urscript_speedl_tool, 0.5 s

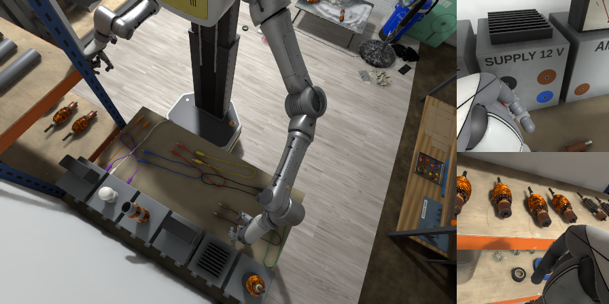R -509 873 756, 9 98 -19, -90 0 -44, 13, tips 16 30 122, 18 72 124, 7 47 80, -11 44 71. L 91 872 90, -42 84 34, 45 -13 88, 12, tips 16 -30 122, 18 -71 124, 7 -47 81, -11 -43 71. Base. Camera 1720, 7 92 39, 100 -8 0

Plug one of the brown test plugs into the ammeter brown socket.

speedl(in_tool([0.000, 0.000, 0.000, 0.00, 0.00, 0.00]), a=5) # right
rq_move(221) # right
set_thumb([0.000, 0.000, 0.000]) # right
set_index([0.000, 0.000, 0.000]) # right
set_middle([0.000, 0.000, 0.000]) # right
set_ring([0.000, 0.000, 0.000]) # right
speedl(in_tool([0.049, 0.003, 0.057, 0.01, 0.00, -0.02]), a=5) # left
rq_move(255) # left
set_thumb([0.001, -0.008, 0.000]) # left
set_index([0.000, 0.008, 0.000]) # left
set_middle([-0.001, 0.000, -0.001]) # left
set_ring([0.000, -0.002, 0.000]) # left
set_base([0.000, 0.000, 0.000])
